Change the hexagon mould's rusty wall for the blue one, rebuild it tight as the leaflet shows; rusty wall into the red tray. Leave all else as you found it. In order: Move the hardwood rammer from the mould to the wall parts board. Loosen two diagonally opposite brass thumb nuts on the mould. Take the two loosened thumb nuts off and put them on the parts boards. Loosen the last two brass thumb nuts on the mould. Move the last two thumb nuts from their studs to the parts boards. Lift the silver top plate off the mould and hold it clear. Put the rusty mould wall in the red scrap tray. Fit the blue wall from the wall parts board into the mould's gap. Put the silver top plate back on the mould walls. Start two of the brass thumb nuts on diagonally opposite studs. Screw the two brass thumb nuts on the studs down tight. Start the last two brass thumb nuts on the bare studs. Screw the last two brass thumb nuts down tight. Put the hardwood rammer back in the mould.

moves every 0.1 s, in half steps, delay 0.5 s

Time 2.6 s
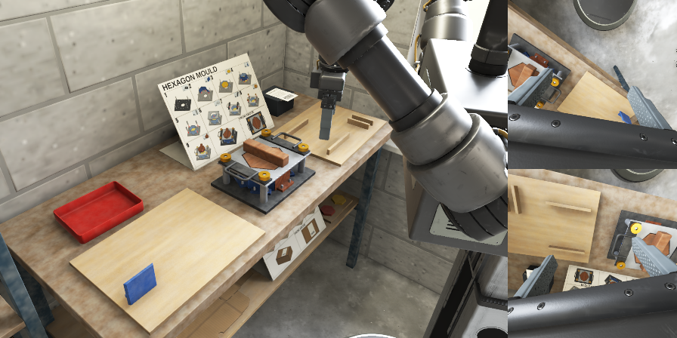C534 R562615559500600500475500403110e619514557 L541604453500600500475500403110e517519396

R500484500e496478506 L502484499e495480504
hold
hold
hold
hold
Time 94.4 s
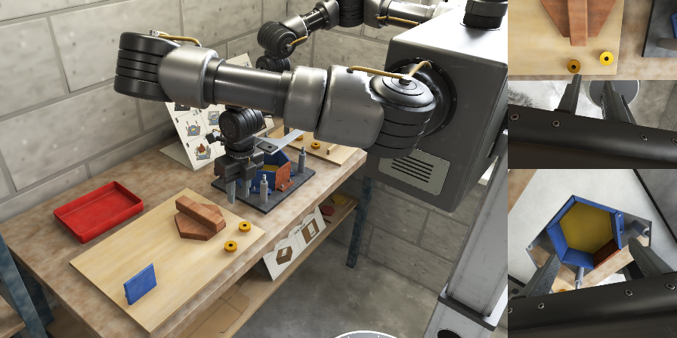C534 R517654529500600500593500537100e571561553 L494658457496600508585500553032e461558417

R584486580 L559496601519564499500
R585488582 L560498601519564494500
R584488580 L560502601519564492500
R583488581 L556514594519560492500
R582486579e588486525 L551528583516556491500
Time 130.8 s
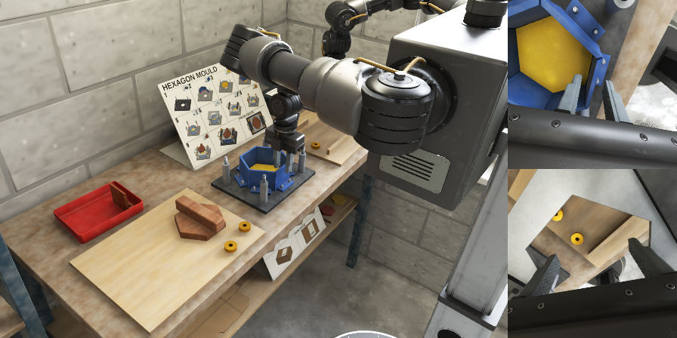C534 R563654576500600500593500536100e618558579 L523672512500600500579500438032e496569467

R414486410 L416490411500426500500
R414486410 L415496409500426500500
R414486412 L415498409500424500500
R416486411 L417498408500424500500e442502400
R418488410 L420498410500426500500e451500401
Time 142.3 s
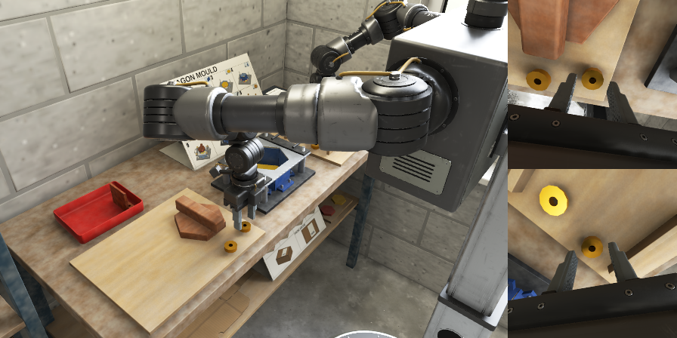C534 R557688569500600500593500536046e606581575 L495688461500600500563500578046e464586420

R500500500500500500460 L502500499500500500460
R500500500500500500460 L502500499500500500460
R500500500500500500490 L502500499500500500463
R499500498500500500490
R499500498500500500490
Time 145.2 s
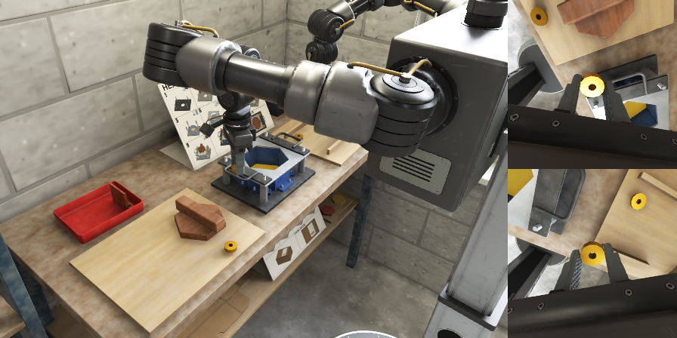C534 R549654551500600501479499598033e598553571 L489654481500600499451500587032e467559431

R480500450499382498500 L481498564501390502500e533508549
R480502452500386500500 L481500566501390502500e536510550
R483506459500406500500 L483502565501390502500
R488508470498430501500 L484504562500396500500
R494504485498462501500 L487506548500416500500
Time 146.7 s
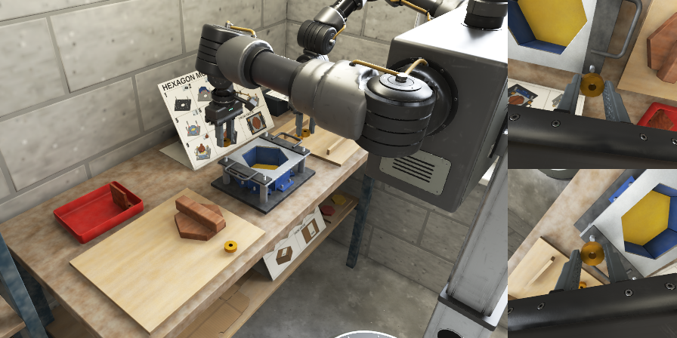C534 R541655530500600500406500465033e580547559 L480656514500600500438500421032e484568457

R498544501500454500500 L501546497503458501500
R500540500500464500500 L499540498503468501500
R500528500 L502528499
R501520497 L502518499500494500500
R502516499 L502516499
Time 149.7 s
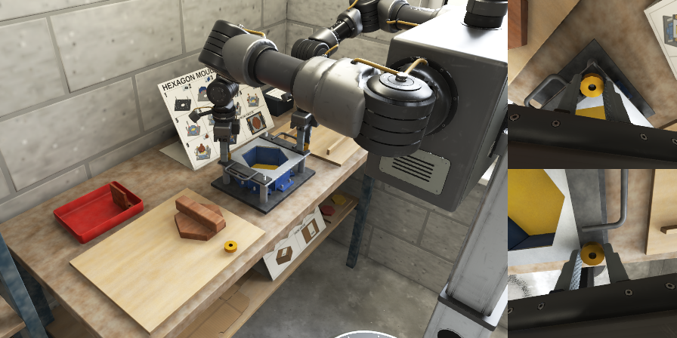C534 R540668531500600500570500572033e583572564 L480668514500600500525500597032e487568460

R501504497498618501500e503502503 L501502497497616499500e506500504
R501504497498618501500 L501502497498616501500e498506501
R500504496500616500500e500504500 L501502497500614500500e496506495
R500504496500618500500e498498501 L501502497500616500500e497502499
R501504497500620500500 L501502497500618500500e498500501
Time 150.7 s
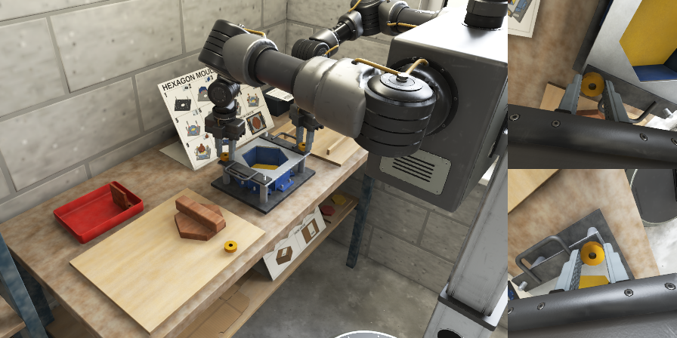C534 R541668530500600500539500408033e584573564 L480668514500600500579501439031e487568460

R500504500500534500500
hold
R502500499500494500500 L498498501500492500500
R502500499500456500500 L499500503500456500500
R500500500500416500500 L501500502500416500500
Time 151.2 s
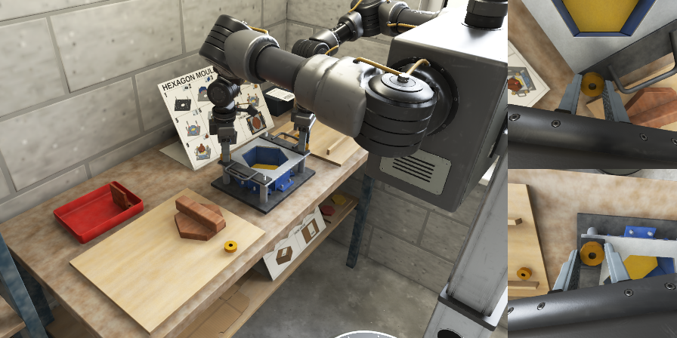C534 R541668530500600500453500411043e584575564 L480669514500600500502500400043e488566460

R498498501500390500500e492478497 L500500500500388500500
R499498498500386500500 L499500498500384500500
R499498498500382500500 L499500498500384500500
R500498500500384500500e491476495 L499498498500384500500
R500500500500384500500 L502500499500386500500
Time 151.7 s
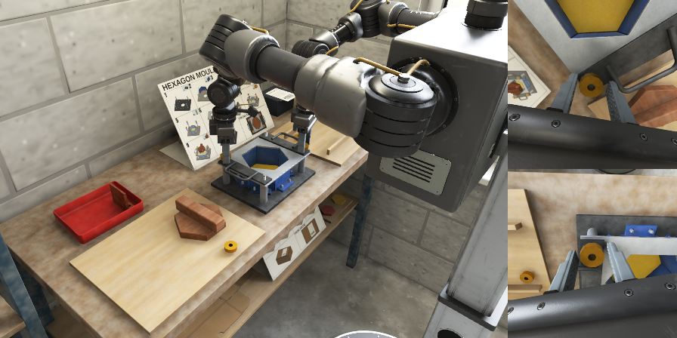C534 R541669530500600500476500403043e584574564 L480668514500600500527501404043e488567460

R500500500500384500500 L503500501500386500500
R502500499500384500500e494480496 L502500499500384500500
R500498500500384500500 L500498500500384500500e501508502
R500498500500384500500 L500500500500384500500
R502500499500384500500e490474491 L500500500500384500500e502494506
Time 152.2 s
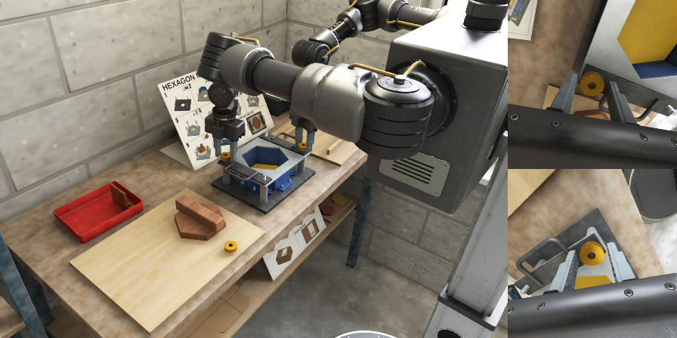C534 R540668530500600500567500426043e582568563 L480668514500600500595500469043e486574458

R502500499500384500500 L502502499500384500500
R500498500500386500500 L500498500500386500500e500494504
R500498500500386500500 L500500500499384498500e502498499
R500498500500384500500e497492497 L498498501500384500500e501496502
R500500500500382500500 L502498499500384500500e498504501
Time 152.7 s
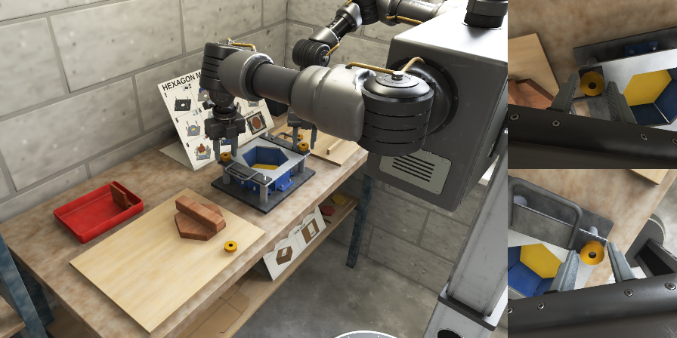C534 R541668530500600500599500516043e580563561 L480668514500600500578500563043e486577458

R500500500498384501500e499496498 L502498499500384500500e498498501
R500500500500386500500e501502502 L502500499500384500500e498498501
R500498500500384500500 L500500500500384500500e500496500
R500500500500382500500e500506500 L500500500500384500500
R500498500500384500500 L500498500500384500500e500502500
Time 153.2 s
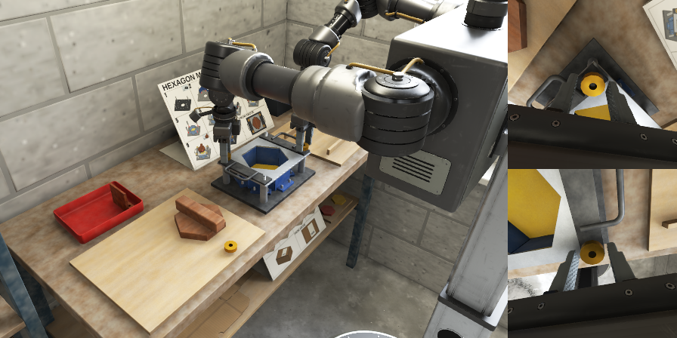C534 R541668530500600500541500591043e578559559 L480668514500600500491500600043e486576458

R500500500500384500500e500500500 L499500498500384500500e499498503
R500498500500384500500e501502502 L500498500500384500500e499494498
R502500499500384500500 L499500498500384500500e499500503
R500498500500384500500e500500500 L500498500500384500500e500502500
R500498500500384500500e500500500 L500500500500384500500e501506502
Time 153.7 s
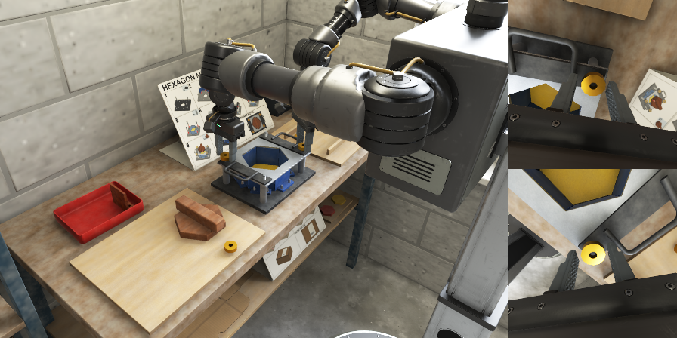C534 R541668530500600500448500585043e578559559 L480668514500600500412500548043e486577458

R500500500500386500500 L500500500500384500500
R500500500500384500500 L500500500500384500500
R500500500500390500500 L500498500500390500500
R500500500500426500500 L499500498500428500500
L499500498500468500500
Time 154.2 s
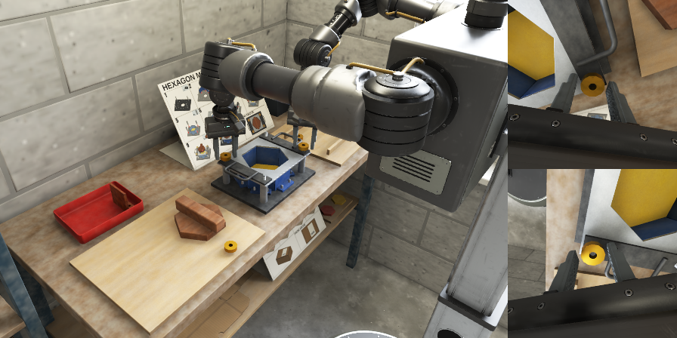C534 R541668530500600500400500503043e578559559 L480668514500600500412500453043e486577458

hold
R502498499500500500460 L502500499500500500460
R502498499500500500460 L501498502500502500460
R500500500500500500460 L500498500502502499460
R500500500500500500490 L500500500502500499461
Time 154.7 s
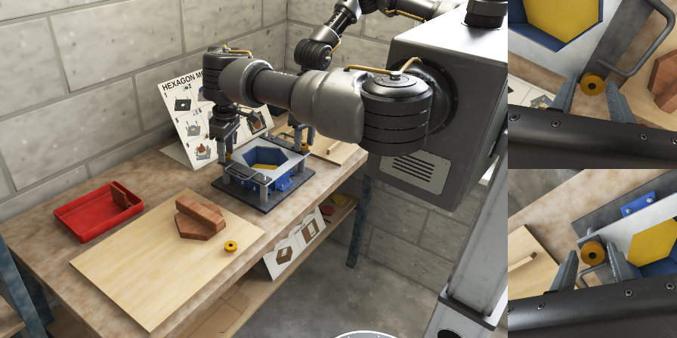C534 R540668530500600500423500437043e577556558 L480668514500600500464500407043e486581457

R500500500500500500490 L499500498500500500500
R500500500502500499490
hold
hold
hold
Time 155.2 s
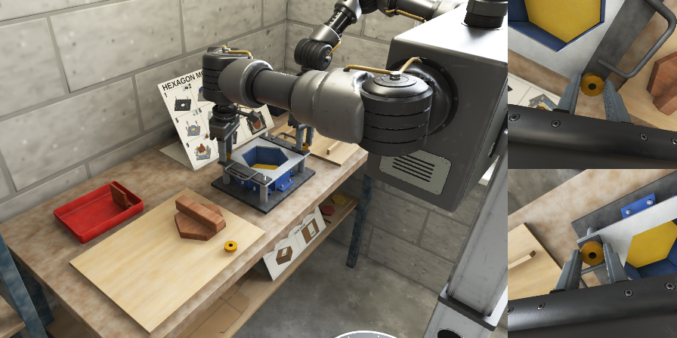C534 R541668530500600500423500436032e577556558 L480668514500600500464500407033e486581457

hold
R500500500500544500500 L500500500500544500500e500486500
R500500500500588500500 L500500500500588500500
R500500500499616498500 L502500499500614500500
R500500500499616498500 L502500499500616500500
R500500500500618500500 L502500499500618500500
R502500499500616500500 L502500499500616500500e503470507
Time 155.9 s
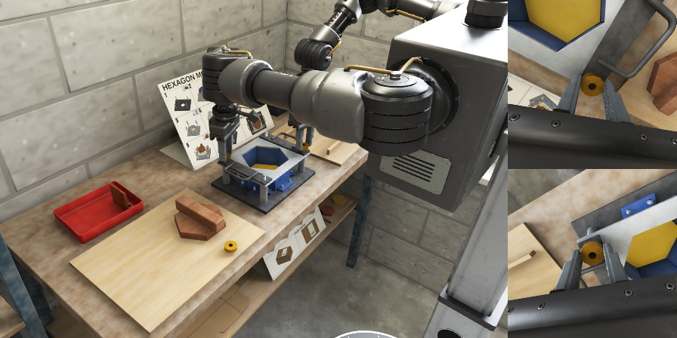C534 R541668530499600500422500437032e577556558 L480668514500600500463500407033e486580457

R502500499500616500500e507520506 L502500499500616500500
R502500499500614500500 L502500499500616500500
R502500499500616500500 L502500499500616500500
R502500499500616500500 L502500499500616500500
R504500498500616500500 L502500499500616500500
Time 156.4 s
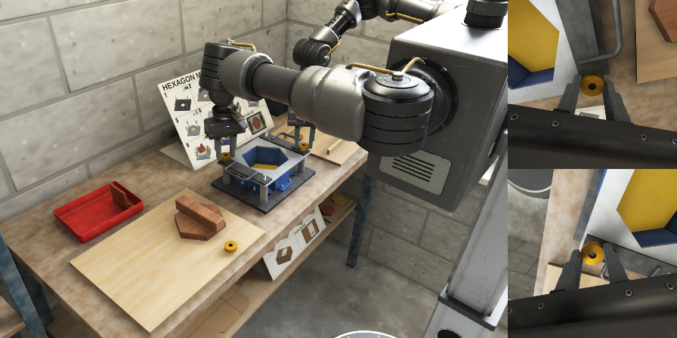C534 R540668530500600500404500527032e580562561 L480668514500600500403500476033e486574458

R504500498500616500500e507520506 L504500498500616500500e502492504
R504502498500616500500 L504500498500614500500e499500503
R504502498500618500500 L504500498500616500500e498506501
R503502497500616500500 L504500498500616500500e499502503
R503502497500616500500 L504500498500616500500e500502500
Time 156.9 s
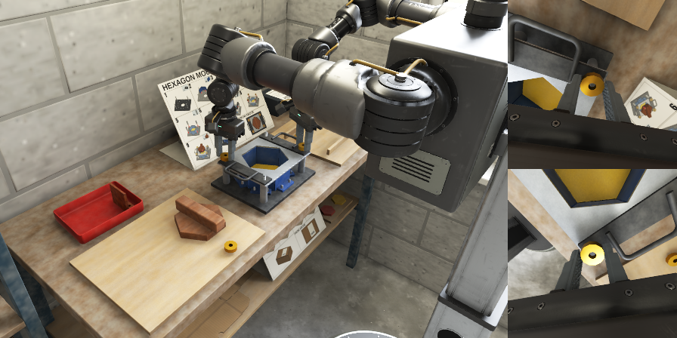C534 R540668530500600500470500595032e582568563 L480668514500600500426500568033e487568460

R503502497500616500500 L504500498500616500500e500502500
R503502497500616500500e501502502 L503500497500618500500e498502501
R503502497500616500500 L503500497500618500500e497504499
R503502497500616500500 L503500497500616500500
R503502497498616501500e501498497 L503500497497616499500e502502504
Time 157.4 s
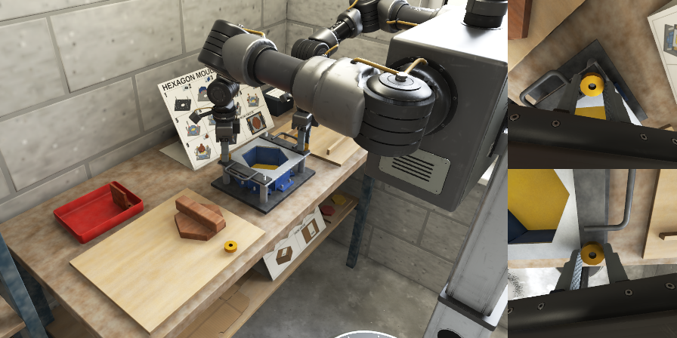C534 R540668531500600500563500578032e584573564 L480668514500600500515500599033e487568460

R501502497498614501500 L503500497498614501500e501502502
R500502496500616500500 L503500497500616500500e497504497
R500502496500616500500e500502500 L503500497500614500500e497500499
R501502497500618500500e497494499 L502500495498616501500e500502500
R501502497500616500500 L502500495498616501500e499502503
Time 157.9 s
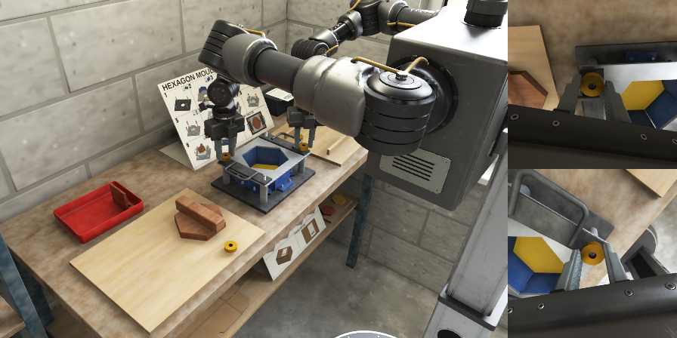C534 R540668531500600500600500491032e584574564 L480668515500600500591500541033e488567460

R501502497500616500500e497502499 L500500496498616501500e501502502
R499502498500616500500e500498500 L501500497500616500500
R499502498500616500500 L501500497500616500500
R499502498500608500511 L501500497500608500510
R499502498500572500500 L501500497498572501500
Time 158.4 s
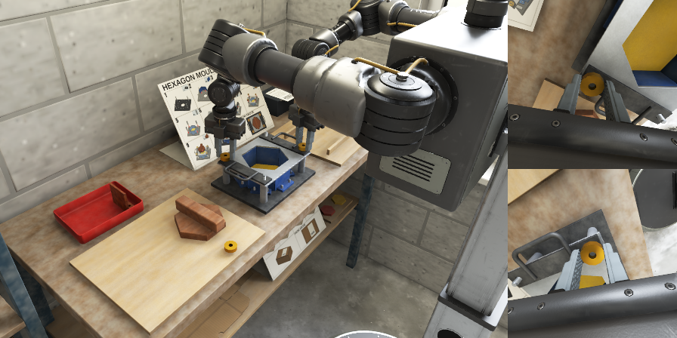C534 R541668530500600500547500412032e584573564 L480668515500600500585501447033e487568460

hold
hold
R500498500501492502500e497492499 L497500499500492500500
R500498500501456502500e495484498 L500500500500456500500
R500498500500416500500 L500500500500414500500
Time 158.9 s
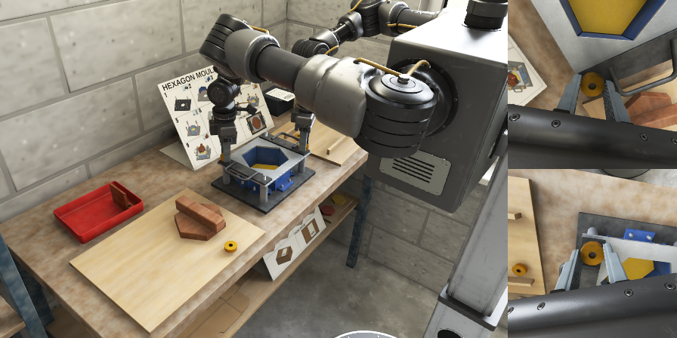C534 R541668530500600500456500410034e584576564 L480668514500600500506500400043e489564461

R500500500500390500500 L500500500500390500500
R500500500500384500500 L497500499501384502500
R500500500500382500500e490476496 L500500500501384502500
R500500500500384500500 L502500499500384500500
R500498500500384500500 L500500500500384500500
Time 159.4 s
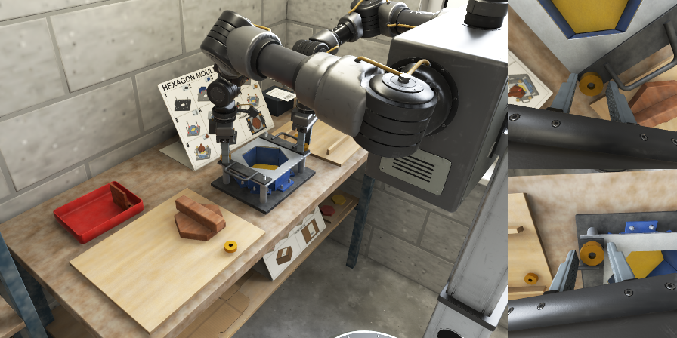C534 R541668530500600500467500406043e584574564 L480668514500600500518500402043e488566461

R501498497500384500500 L500498500500382500500
R499500498500384500500e491478493 L502500499500384500500
R500500500500384500500 L502500499500384500500e499514498
R500500500500384500500 L500500500500386500500e502502499
R502498499500382500500 L500500500500384500500
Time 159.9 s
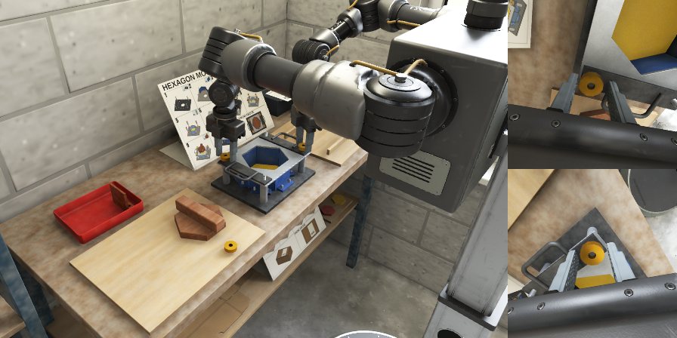C534 R541668530499600500560500420043e583569563 L480668514500600500592500460043e486573459

R502500499500384500500 L502502499500384500500e499506498
R500498500500386500500 L500500500500384500500e499500498
R500500500500384500500 L498498501500384500500e500494504
R500500500500384500500e493486494 L499500498500384500500e498498501
R500500500500384500500e497496497 L502500499500386500500e499498503
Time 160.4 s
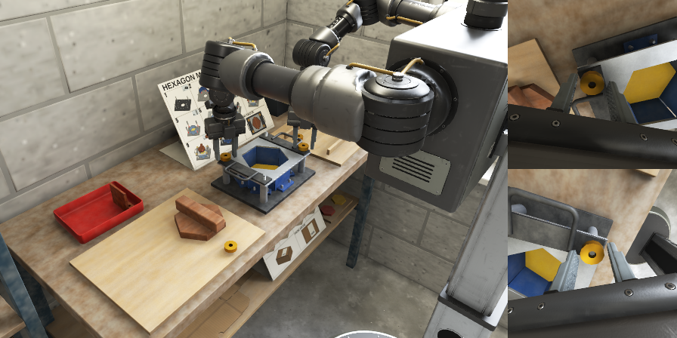C534 R541668530500600500600500506043e580563561 L480668514500600500584500554043e486576458

R500500500500384500500 L502500499500386500500
R500498500500382500500e500500500 L500498500500382500500e499500498
R500500500500384500500 L499500498500382500500e499496503
R500500500500386500500e503504503 L500498500500386500500e501492502
R500500500500384500500 L502500499499384498500
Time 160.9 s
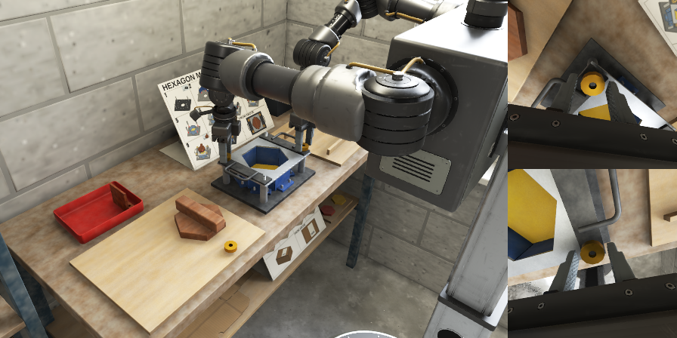C534 R541668530500600500551500586043e578560559 L480668514500600500501500600043e486576458

R500500500500384500500e500498500 L500500500500382500500e500504500
R500500500500384500500e503504503 L500500500500384500500e500498500
R500500500500384500500e511520511 L500498500500386500500e500496500
R502500499500384500500 L500500500500384500500e501500497
R503500501500384500500 L500500500500384500500e500502500
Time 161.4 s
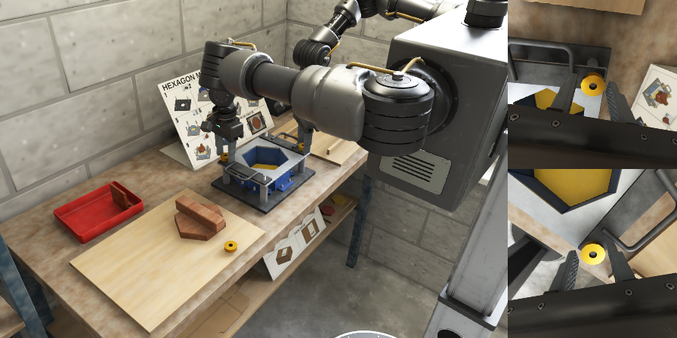C534 R541668530500600500456500590043e578559559 L480668514500600500417500556043e486577458

R500498500500384500500 L500500500500384500500e500504500
R500498500499384498500 L499500498500384500500
R499500498499392498500 L499500498500390500500
R499500498500428500500 L500500500500428500500
R500500500 L500500500500468500500
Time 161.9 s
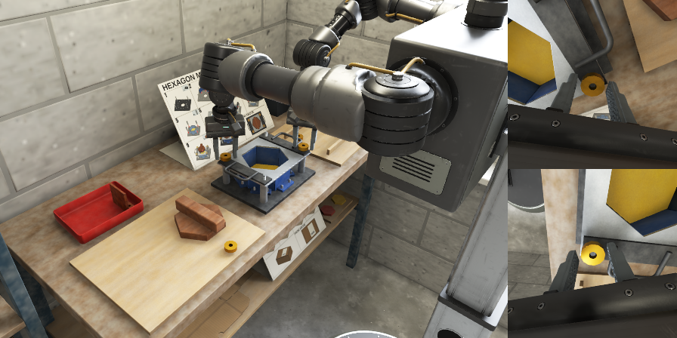C534 R541668530500600501401500513043e578560560 L480668514500600500407500462043e486577458

R501498502500494500500
R501500502500500500460 L502500499500500500460
R500500500500500500460 L502500499500500500460
R500500500500500500460 L499500498500500500460
R500500500500500500464 L499500498500500500460
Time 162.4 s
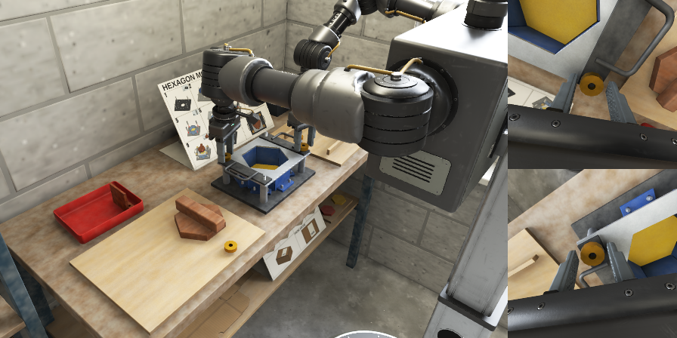C534 R541668530500600500422500437043e576556557 L480668514500600500464500407043e486580457

hold
hold
hold
hold
R500500500500544500500 L500500500500544500500
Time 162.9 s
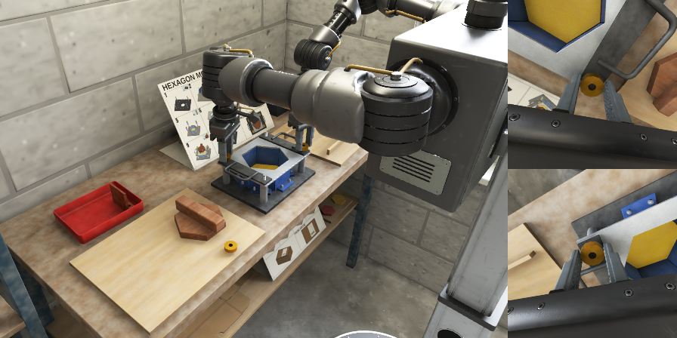C534 R541668530500600500423500436033e577556557 L480668514500600500465500406033e486580457

R500500500500588500500 L500500500500588500500e501476502
R500500500500614500500 L500500500500616500500
R500500500500616500500 L500500500500616500500
R502500499500618500500 L500500500500618500500
R502500499500616500500 L500500500500616500500
R502500499500616500500 L500500500500616500500
R502500499500616500500 L503500501500616500500e506470510
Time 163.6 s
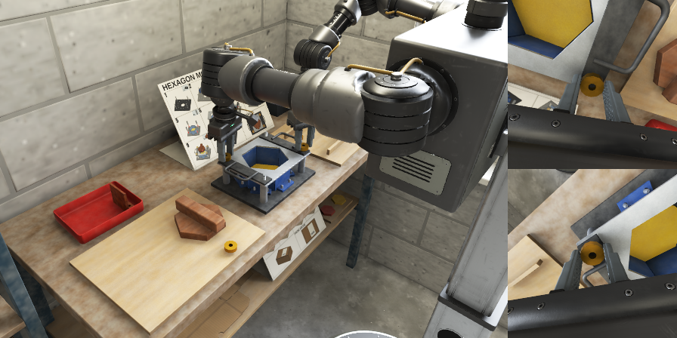C534 R541668530500600500405500468032e578559559 L480668514500600500433500425033e486577458

R502500499500616500500 L503500501500616500500
R502500499500614500500e509518507 L503500501500616500500e506482509
R502500499500616500500 L504500500500616500500e503496501
R504500498500616500500 L504500500500616500500e501502502
R504500498500616500500 L504500500500616500500
